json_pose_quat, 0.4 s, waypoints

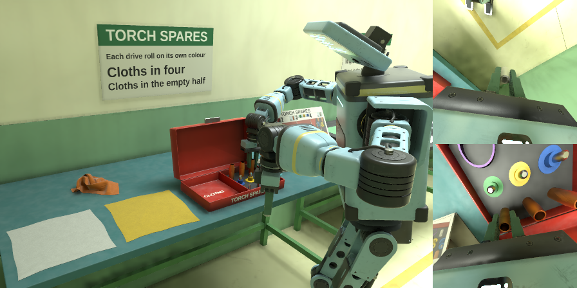R 416 -243 61, 1 1 -100, 79 61 1, 22. L 304 365 183, 0 1 -100, 0 100 1, 18. Base. Camera 276 1241 665, 19 -93 -32, -98 -22 4
{"right": {"position": [0.416, -0.243, 0.061], "rotation": [0.001, 0.441, 0.897, 0.004], "gripper": 0.022}, "left": {"position": [0.304, 0.365, 0.183], "rotation": [0.002, 0.001, 1.000, 0.005], "gripper": 0.018}, "base": [0.000, 0.000, 0.000]}

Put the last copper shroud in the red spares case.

{"right": {"gripper": 0.034}, "left": {"position": [0.303, 0.365, 0.183], "gripper": 0.013}}
